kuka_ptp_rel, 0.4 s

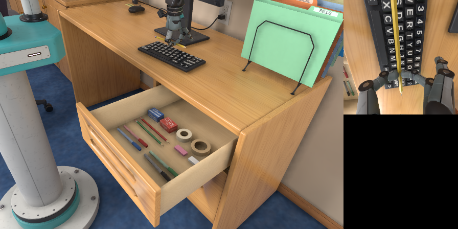R joints -72 63 72 -3 38 -23, 199 603 233, -1 13 -99, -13 98 13, 3, tips 0 -11 107, 19 70 119, 0 6 109, -19 76 117. Camera 916 -52 621, -59 54 -61, 64 76 6

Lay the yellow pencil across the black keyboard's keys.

PTP_REL {A1 -0.64, A2 2.21, A3 -3.02, A4 -0.40, A5 0.72, A6 0.97}
GRIP(0.0)
